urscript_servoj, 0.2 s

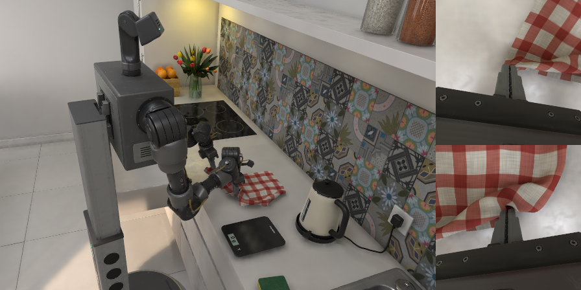R joints 9 -7 -13 102 -39 -103 50, 465 -98 402, 21 0 -98, 0 -100 0, 2. L joints 9 4 -35 113 -5 -104 40, 443 90 434, 31 0 -95, 0 -100 0, 2. Torso joints 943. Base. Camera -237 -1069 1323, 45 74 -50, 87 -49 6
servoj([0.1491, -0.1287, -0.2233, 1.7872, -0.6728, -1.7985, 0.8796]) # right
rq_move(249) # right
servoj([0.1582, 0.0768, -0.6027, 1.9804, -0.0958, -1.8082, 0.6995]) # left
rq_move(251) # left
set_torso([0.943])
set_base([0.000, 0.000, 0.0000])

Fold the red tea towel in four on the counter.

servoj([0.1440, -0.1492, -0.1926, 1.7238, -0.6607, -1.8106, 0.8457]) # right
rq_move(254) # right
servoj([0.1342, 0.0426, -0.5635, 1.9455, -0.0825, -1.8356, 0.6429]) # left
rq_move(255) # left
set_base([0.000, 0.000, 0.0005])
